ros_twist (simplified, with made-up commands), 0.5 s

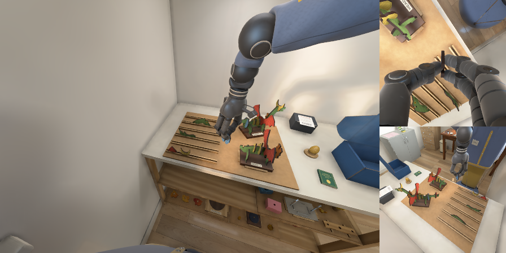R 574 -15 202, -1 1 -100, -76 65 1, 0, tips 0 -11 175, 15 10 177, -15 11 177. Base. Camera 137 21 580, 73 23 -64, 29 -96 0

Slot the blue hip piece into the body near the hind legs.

twist: {linear: {x: 0.052, y: -0.095, z: 0.041}, angular: {x: -0.02, y: -0.01, z: -0.69}}
gripper: {position: 0.000}
thumb: {thumb_x: 0.000, thumb_y: 0.000, thumb_z: 0.000}
index: {index_x: 0.000, index_y: 0.000, index_z: 0.000}
middle: {middle_x: 0.000, middle_y: 0.000, middle_z: 0.000}
cmd_vel: {linear: {x: 0.000, y: 0.000}, angular: {z: 0.000}}
